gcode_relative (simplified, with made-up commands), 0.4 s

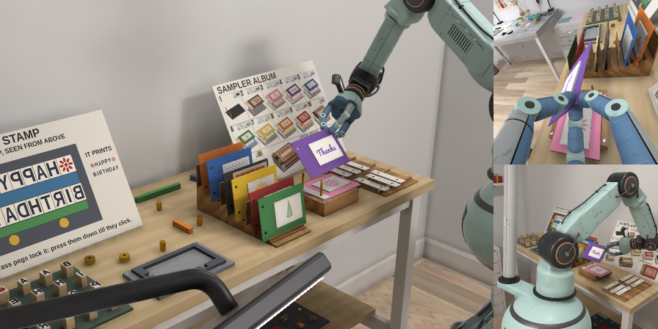R 443 45 174, -7 93 -36, 72 -20 -66, 0, tips 0 -9 145, 5 3 145, -5 2 146. Base. Camera -405 1675 821, 52 -77 -38, -82 -57 1

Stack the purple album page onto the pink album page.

G91 G1 X0.1 Y-14.3 Z-17.2 A2.6 B16.4 C-0.5 S36.1
